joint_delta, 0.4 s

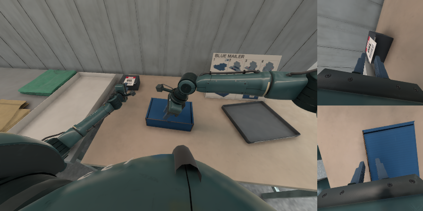R joints 93 18 -106 96 94 -56 -19, 436 43 123, 2 34 -94, 99 9 6, 30. L joints 22 37 -29 85 -25 -30 -19, 649 350 93, 97 15 -21, -21 -4 -98, 25. Torso joints 411. Base. Head 11 47. Camera 107 15 538, 67 13 -73, 19 -98 0

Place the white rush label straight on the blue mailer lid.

L513394592367349618521500 B500500500 E499500
